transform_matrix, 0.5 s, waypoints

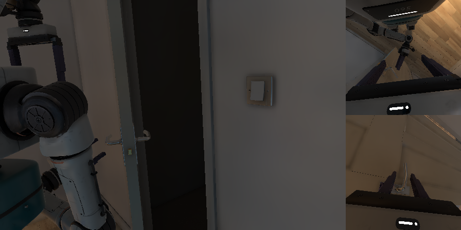R 457 -93 995, 83 -49 28, -13 32 94, 51. L 304 -20 1255, 0 0 -100, 0 100 0, 128. Camera -357 -537 1280, 96 17 -20, 16 -98 -7
right matrix: 0.550 -0.128 0.826 0.457 0.810 0.324 -0.489 -0.093 -0.205 0.937 0.282 0.995; gripper: 0.051
left matrix: -1.000 -0.001 -0.002 0.304 -0.001 1.000 -0.001 -0.020 0.002 -0.001 -1.000 1.255; gripper: 0.128

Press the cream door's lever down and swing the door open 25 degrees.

right matrix: 0.552 -0.128 0.824 0.441 0.809 0.324 -0.491 -0.089 -0.205 0.937 0.282 0.981
left matrix: -1.000 -0.001 -0.001 0.304 -0.001 1.000 -0.001 -0.020 0.001 -0.001 -1.000 1.254
